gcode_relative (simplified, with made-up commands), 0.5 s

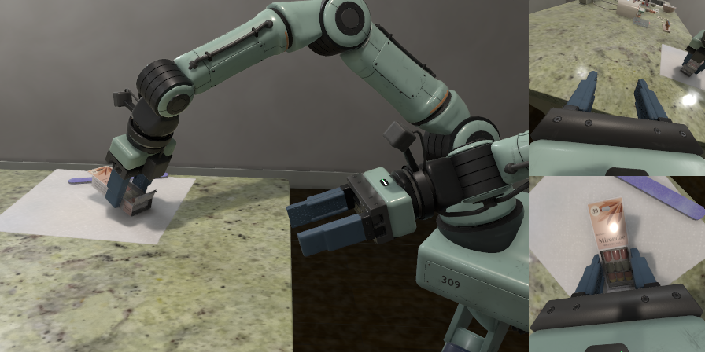R 400 -549 30, 3 -48 -88, -100 -5 0, 42. L 414 -171 107, 73 -62 -29, -65 -76 0, 60. Camera 907 182 429, -70 -60 -39, -65 76 2

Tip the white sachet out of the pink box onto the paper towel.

T1 G91 G1 X0.2 Y1.7 Z1.4 A-2.7 B-0.2 C0.0 S37.4
